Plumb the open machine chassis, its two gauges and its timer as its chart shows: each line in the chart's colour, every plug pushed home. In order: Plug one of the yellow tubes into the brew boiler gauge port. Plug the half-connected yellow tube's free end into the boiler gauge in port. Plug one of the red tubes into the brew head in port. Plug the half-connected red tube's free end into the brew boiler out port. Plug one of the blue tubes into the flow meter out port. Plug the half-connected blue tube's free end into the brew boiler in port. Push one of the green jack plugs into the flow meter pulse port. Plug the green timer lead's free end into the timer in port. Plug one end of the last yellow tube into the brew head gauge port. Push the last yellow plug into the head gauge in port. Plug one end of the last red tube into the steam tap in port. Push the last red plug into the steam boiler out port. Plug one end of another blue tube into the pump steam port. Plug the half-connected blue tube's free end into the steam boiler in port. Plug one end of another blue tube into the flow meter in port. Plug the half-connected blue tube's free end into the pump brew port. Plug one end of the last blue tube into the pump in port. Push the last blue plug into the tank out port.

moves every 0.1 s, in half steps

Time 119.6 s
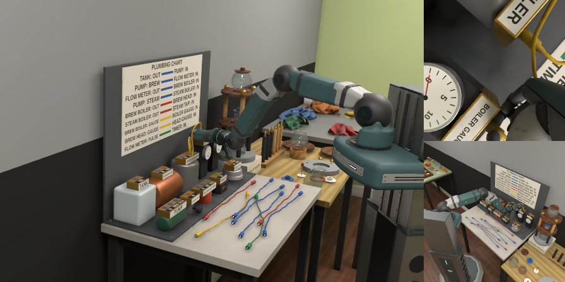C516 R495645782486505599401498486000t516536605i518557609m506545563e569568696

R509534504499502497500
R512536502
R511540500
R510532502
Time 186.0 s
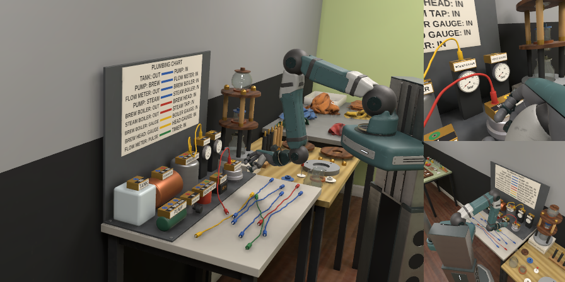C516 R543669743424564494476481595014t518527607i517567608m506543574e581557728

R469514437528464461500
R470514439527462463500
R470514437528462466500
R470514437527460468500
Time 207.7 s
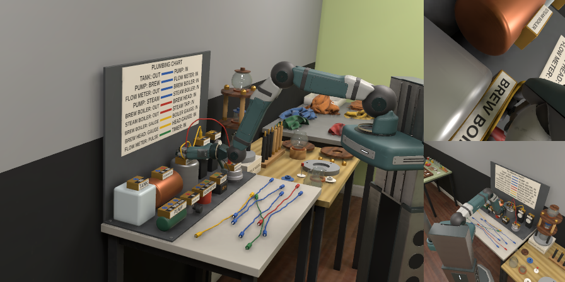C516 R479654746444508582417498444015t517526607i517568606m506543572e568566707

Rt500498500i499503500m500501505
Rt500509498i501493499m500500498
Rt502519493i503483494
Rt503527487i505476488m500500497
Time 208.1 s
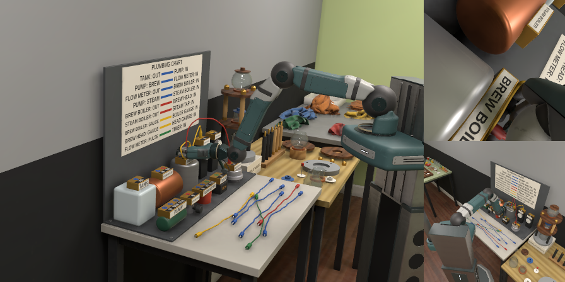C516 R479654747444508582417498444005t517533604i518563604m506543573e568566708

Rt503520490i504483491m500500497
Rt502515494i502489496m500500497
R501500498t502511495i502491497m500500497
R499500497t501508497i501493498m500500497
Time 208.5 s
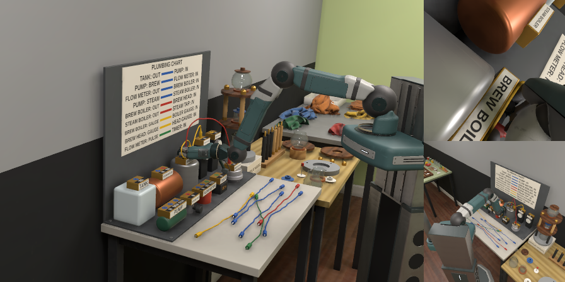C516 R480654747444508583417498444000t518537604i519559605m506543569e568566708

R499500497t501505498i500495499m500500497
R504500491t500502500i499498501m500500497
R508496484500498500500t500499501i499502502m500500497
R513496482i500501501m500501499
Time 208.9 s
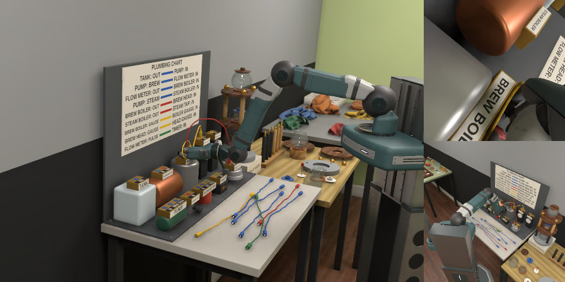C516 R481654745444508582418498443001t517535606i518560607m506543565e568565707

R517494479500498500500m500501502
R524498477m500501505
R528498477502498501500m500501506
R536496473502498501500m500501505
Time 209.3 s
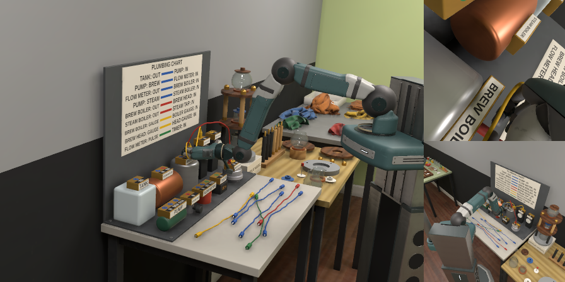C516 R485653742443508581418498443001t517535606i518559607m506543568e569563706

R540496468m500501504
R538498467503498499500
R530498471
R521500474
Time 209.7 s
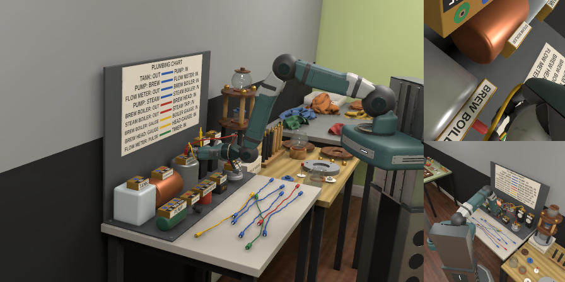C516 R490652740442509581418497442000t517535606i518558607m506542570e569559706

R513502473504496501500
hold
R507502475
hold
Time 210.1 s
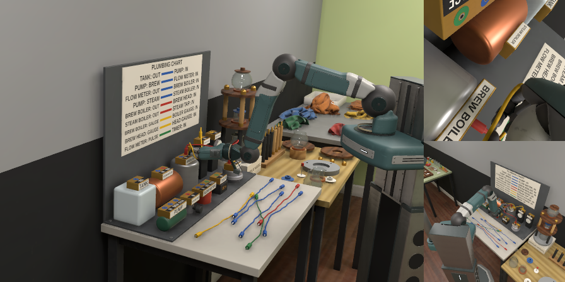C516 R491652740442509581418497442000t517535606i518558607m506542570e569559706

R507502477t501501500i500501500m500501503
R506502483501498503500t501504499i500499499m500501501
R505502491500500504500t501506498i500497498m501501499
R503500497502500507500m501501498
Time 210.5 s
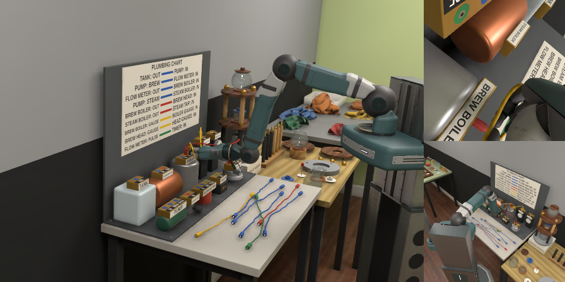C516 R491652741443508582418495443000t517539605i519556605m506542569e569560706

R502500505501502509500i500498500m501500497
R499500513499502508500t501502499m500500497
R500498517500504506500t500502499i500498500
R498498521t500503500m500501498
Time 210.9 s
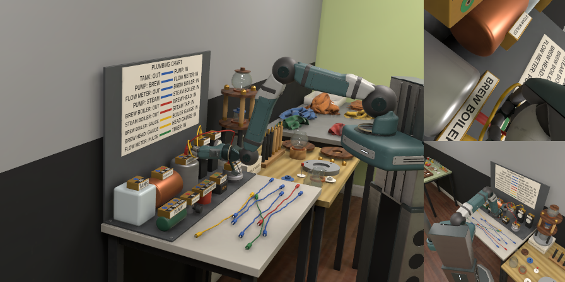C516 R491652744444506583417490445000t518541604i519554606m506542565e569562708

R498498523499504502500
R497498525500504500500i500498500m500501499
R497498525500504500500t500501502i500498502m500501510
R498498521i500497502
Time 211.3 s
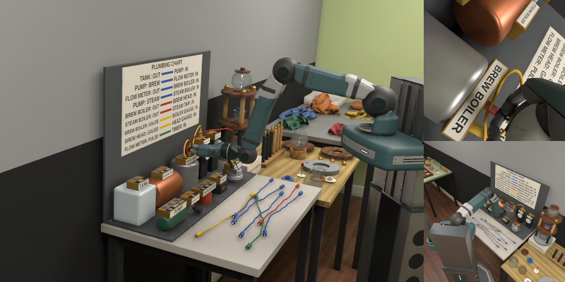C516 R490651749447506584416490447000t518542606i519554608m507543570e570563710

R498498516500502500500t500499501i500500501
R498498510t501503498i501497498m500500501
Rt501506497i501495497m500500497
R500500500t500503499i500498499
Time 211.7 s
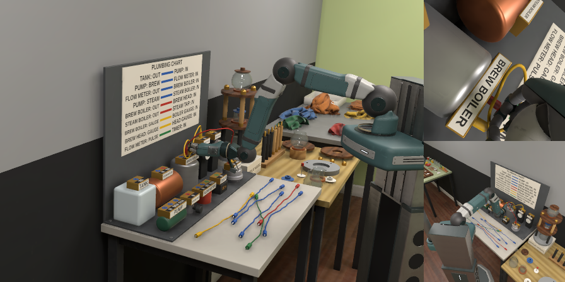C516 R490651751447506585415490448000t518542606i519553608m507544572e570563711

Ri500498499
Rt500500499i500500499
Rt500494501i499506500m500500501
Rt500487500i499512500m500500502
Rt500486501i498512500
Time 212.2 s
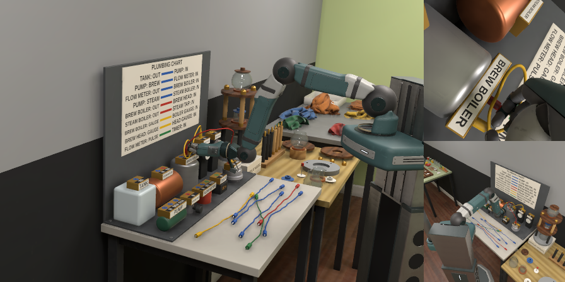C516 R490651751447506585415490448004t517534607i518562608m507544572e570563711

R505498493t500490501i499508500m499500502
R513496483500498500500t500496500
R522494476m500500501
R530494473500498500500
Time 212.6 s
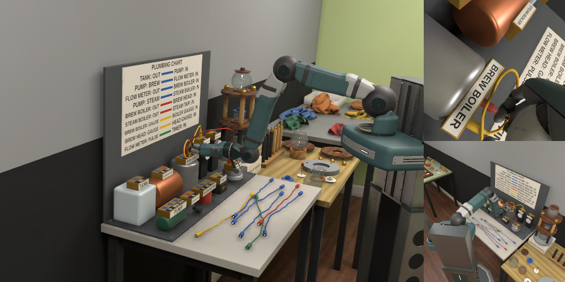C516 R493650747446506584416490447013t517527607i517567608m506544574e570562710

R543492471
R561490470500498500500
R580490464
R595488459
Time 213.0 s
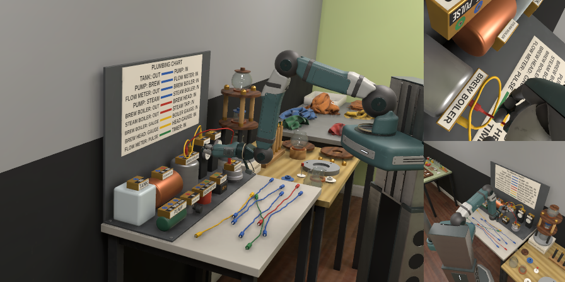C516 R507648740445506583417490446013t517527607i517567608m506544574e571556709

R604488458
R606488457502498501500
R600494452491498501500
R588502444477496500500
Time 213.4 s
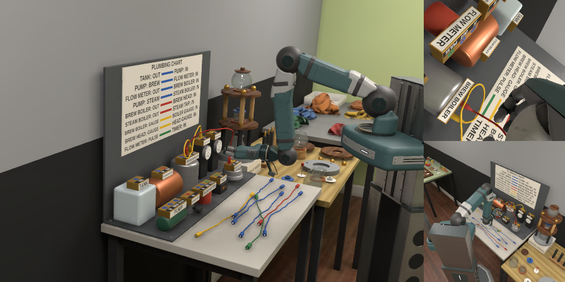C516 R528647730444510582418488445013t517527607i517567608m506544574e572553707

R563512441463494497500
R535522441450494496500
R512528445443496493500
R501530447441498492500
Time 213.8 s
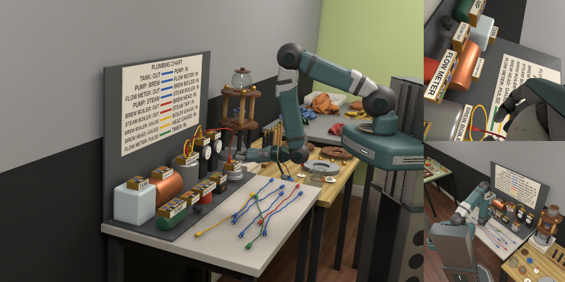C516 R534652717442540571419471449013t517527607i517567608m506544574e572549702

R498532450440500490500
R497534447440504488500
R497532447440506488500
R497532447442508489500
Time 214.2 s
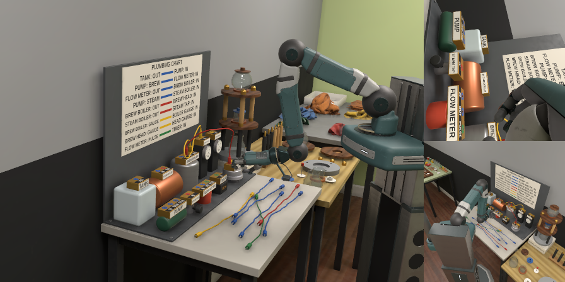C516 R534660706448570549415459467013t517527607i517567608m506544574e572546697

R495534447443510487500
R495536447442512484500
R495536447444516483500
R495536447445518481500
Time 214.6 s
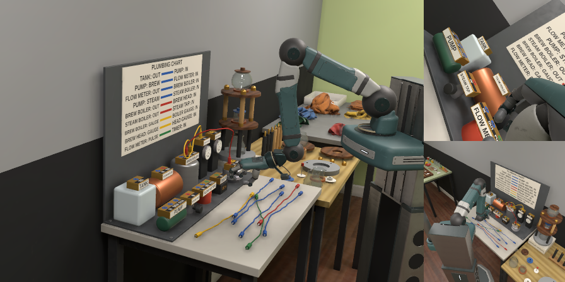C516 R533669695459589521409460492013t517527607i517567608m506544574e572544692

R495536447446520479500
R495538447448522480500
R495540445450524479500
R495542445451526477500
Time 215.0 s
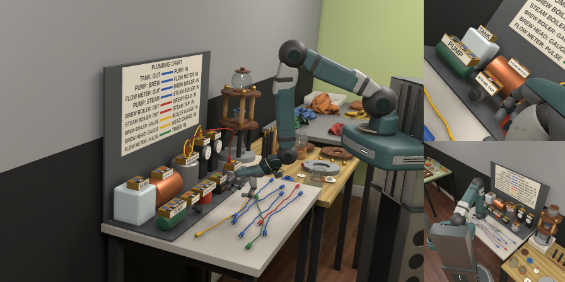C516 R533677682474596491405476519013t517527607i517567608m506544574e571545686

R494540448455526477500
R496542454463524479500
R497544463472520485500
R497546473479516488500
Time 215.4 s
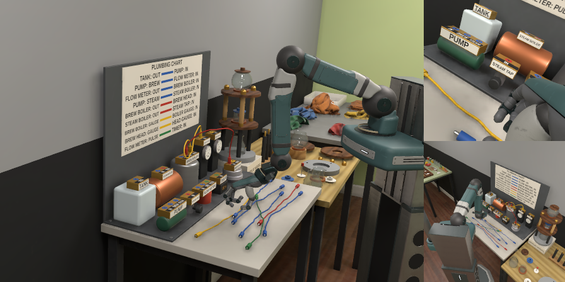C516 R532686673484594471408496538013t517527607i517567608m506544574e568550681

R499542485488510491500
R500532494495504496500
R501520498
hold
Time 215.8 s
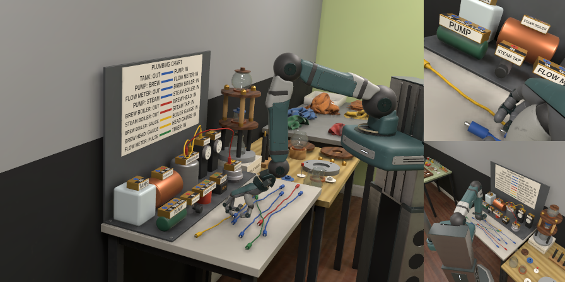C516 R532692671485593467409500541013t517527607i517567608m506544574e566556680

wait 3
R498500499
hold
hold
R499500497
R495504490
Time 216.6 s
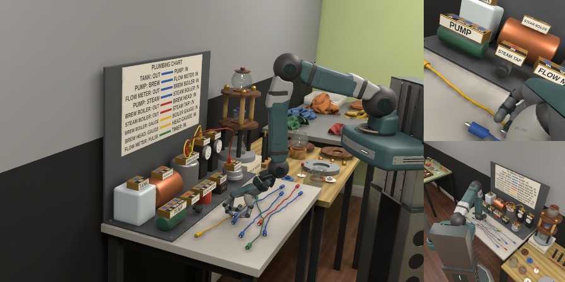C516 R532692671485593467409500541013t517527607i517567608m506544574e566556679

R493510485497498501500
R493516485
R495518490
R498518495
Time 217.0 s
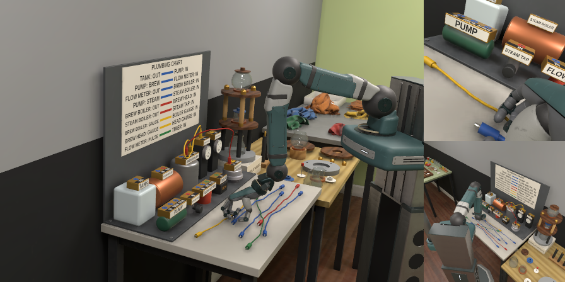C516 R531695668485593466408500540013t517527607i517567608m506544574e565559677

R501516498
R500510500
hold
hold
Rt500505500i501495500
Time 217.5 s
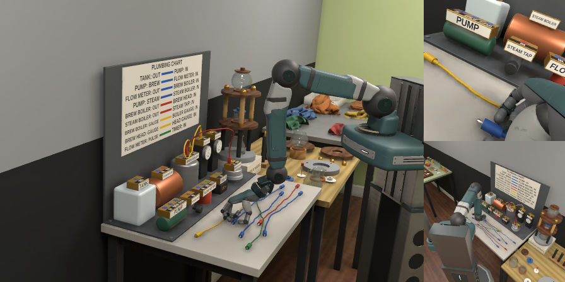C516 R531697668485593466408500540013t518527606i517567608m506544574e565561677

R500502500
Ri500495500
Ri500495500
Ri501495500
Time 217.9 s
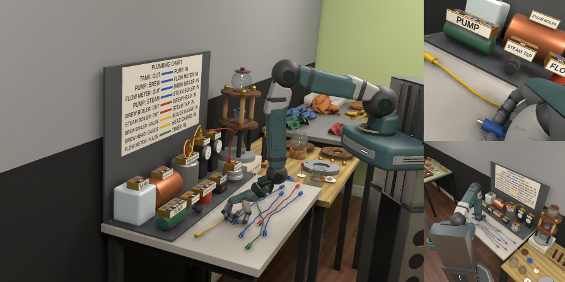C516 R531697668485593466408500540006t518532606i518561608m506544574e565561677

Rt500502500i501495500
Ri500499500
Rt500501499i500499499
Rt500503498i500497498m500500497
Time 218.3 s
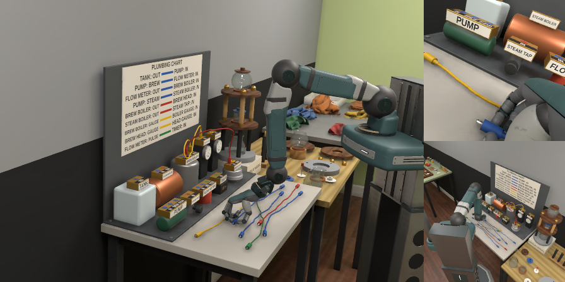C516 R531697668485593466408500540004t518532606i518559608m506544574e565561677

Rt500504497i501495497
Rt500502499i500497499m500500497
Rt500499500i500499499m500500497
Rm500500497
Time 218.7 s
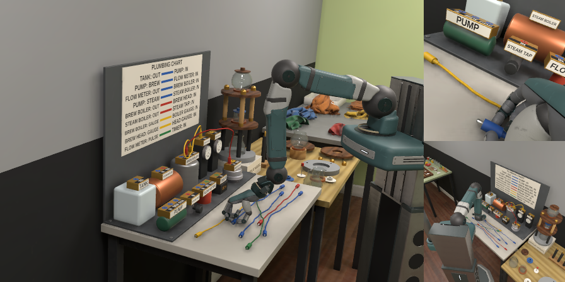C516 R531697668485593466408500540003t518533606i518558607m507544570e565561677

Rm500500497
Rt500501500i501498500
R500492500t500504499i501495499
R500476500502498501500t500507497i501492497m500501499
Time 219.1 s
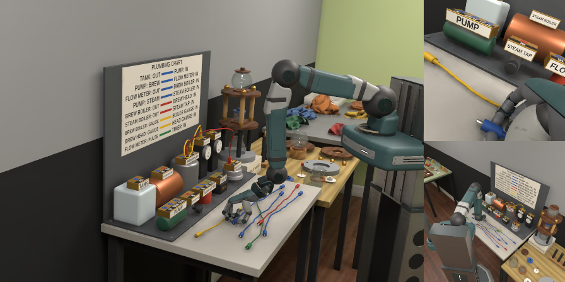C516 R531697668485593466408500540003t518533606i519558608m507544567e565561677

R497464503506494502500t500509496i501491495m500501498
R498456506512488507500t501509496i502491495m500500497
R496456509520480510500m500500497
R495462513525474512500
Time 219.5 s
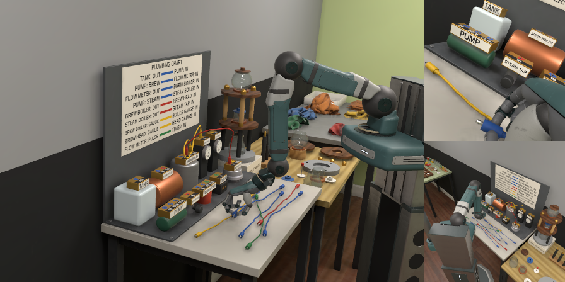C516 R530689669484595473406493532002t518534606i519557607m507544564e567553678

R492466516533470515500
R494470517539466517500
R491472518542464518500
R493474519544464519500
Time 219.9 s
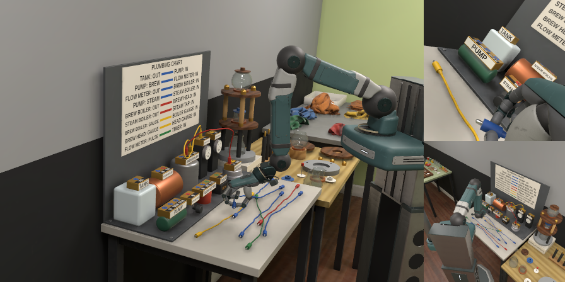C516 R528682674477597494403477505002t518534606i520557607m507544563e569549679

R493474519547466518500
R493476519547468518500
R494476521547470518500
R493476523549470517500
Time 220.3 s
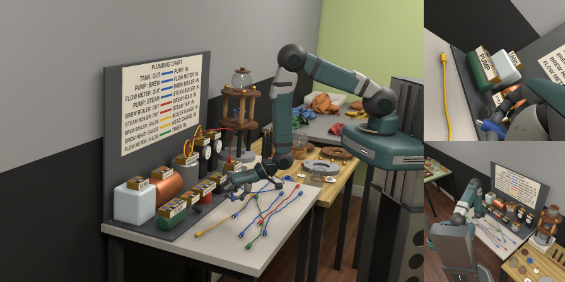C516 R526677679463591519409469474002t518534606i520557607m507544563e569548680

R490478526551472517500
R489478530551476517500
R488480536553478518500t501510496i501489495m500501499
R486480542554480516500t501509496i500490495
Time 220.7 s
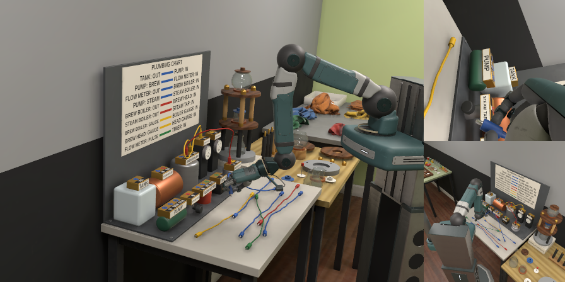C516 R524671686448574542420473447002t518534606i520557608m507545563e569549682

R483482551556484515500
R476484564556488515500i501491495
R465486574555494512500
R452488580551498511500
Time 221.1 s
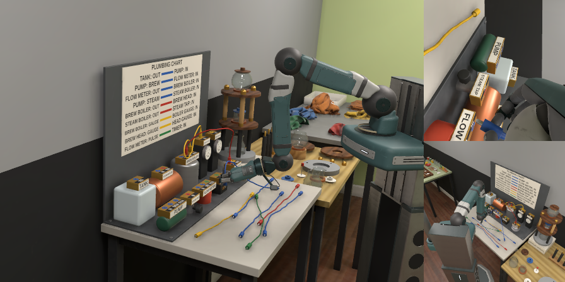C516 R518667699437548561427490433002t518534606i518557608m507545563e568553688

R441492572541500509500
R433496553526500506500t501510495i502490494
R433500535513502501500t501512494i502488493
R441502520t502514492i503486491
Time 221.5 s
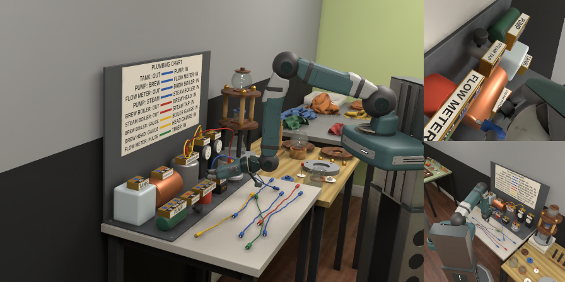C516 R505665711436531570427502432002t518534606i520557608m507545563e567556693

R458508510t502516491i502484489
R473514505500500500500t502518490i499483488
R487512501t502514492i501486491
R496506500t501510495i502490494m500500499
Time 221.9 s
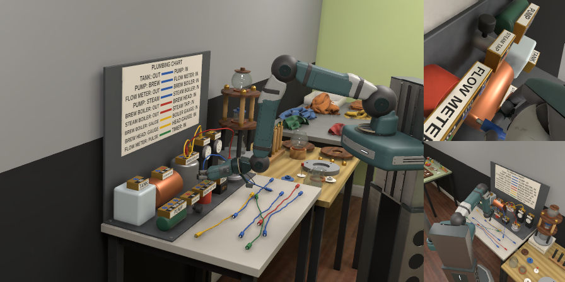C516 R498667713436531570427502432002t518534606i519557608m507545563e566559694

Rt501508496i501491495
R501500498
hold
hold
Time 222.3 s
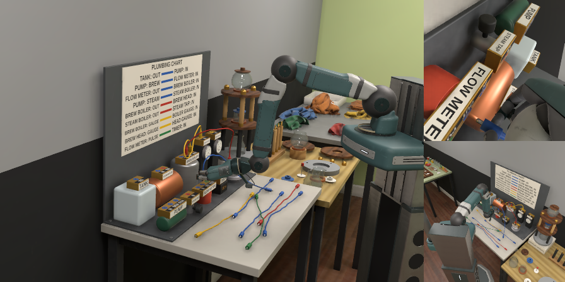C516 R498668712436531570427502432002t519534606i518557608m507545562e566560694

hold
R500506500t501510496i502489494m500500501
R500512500t501512494i503488492
R500514500497500501500
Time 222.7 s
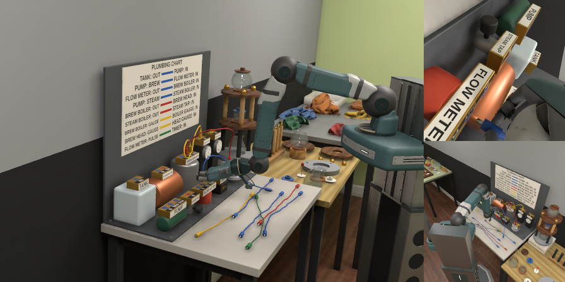C516 R498669712436531570427502432002t519534606i518557608m507545562e566561694

R500510500
hold
R500502500
hold
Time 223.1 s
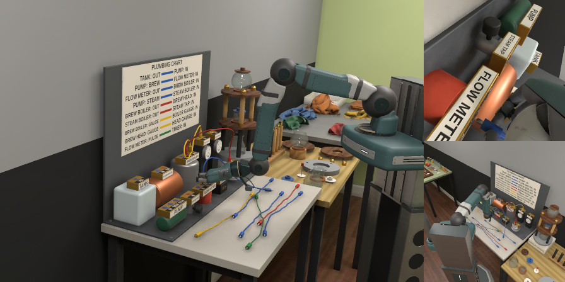C516 R498670712436531570426501432002t519534606i519557608m507545563e566562694

hold
hold
hold
R500502500501500498500
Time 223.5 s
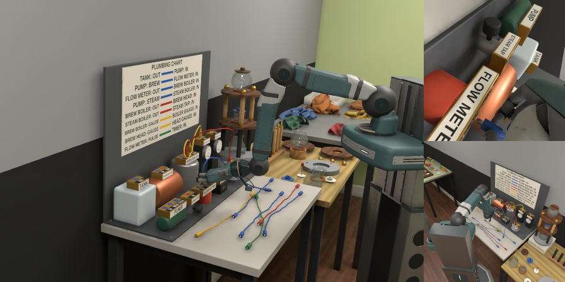C516 R498670712436531570427501432002t519534606i519557608m507545563e566562694

R500504500503500497500
R500506500
R502510501
R503512503
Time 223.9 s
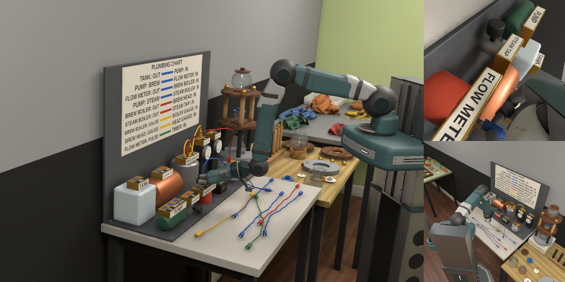C516 R498672712436531570427503432002t518534606i519557607m507545563e566563694

R503514503t501513493i503486491
R505518504t502516492i504484490
R505520504t502519490i504481487
R507524505t504521488i505479485
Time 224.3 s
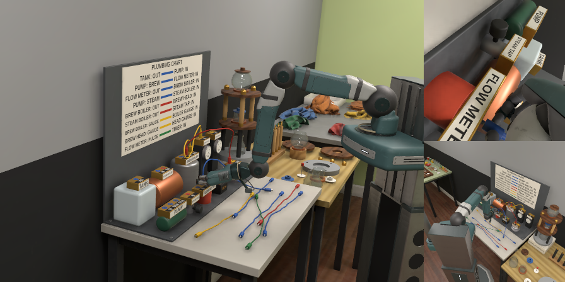C516 R498673713436531570426502432001t517535605i518557608m507545563e565565694

R507530505t504523486i505477483
R507532503t505525483i506475480
R507528503
R507528505
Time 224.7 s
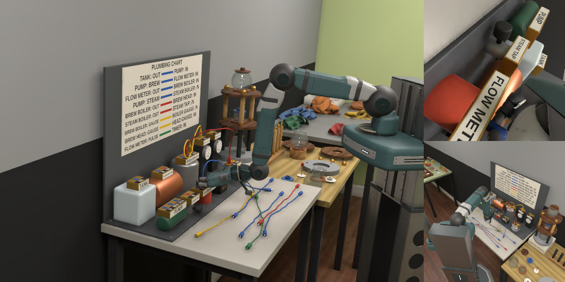C516 R499675713436530571426501432000t515537604i518558608m507545563e565567694

hold
hold
hold
hold
